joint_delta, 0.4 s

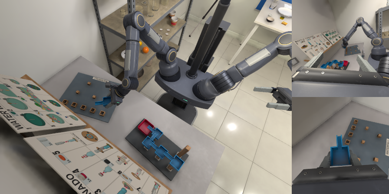R joints 15 30 23 105 90 -57 107, 552 -320 200, 46 -49 -74, -73 -69 0, 52. L joints -19 -32 -60 102 42 102 58, 233 349 474, 44 -89 -7, -84 -39 -39, 110. Torso joints 511. Base. Camera 813 100 1021, -45 -26 -86, -56 83 4

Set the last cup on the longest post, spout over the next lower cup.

R404517555504529430496490 L500500501499501500501500 B500500500
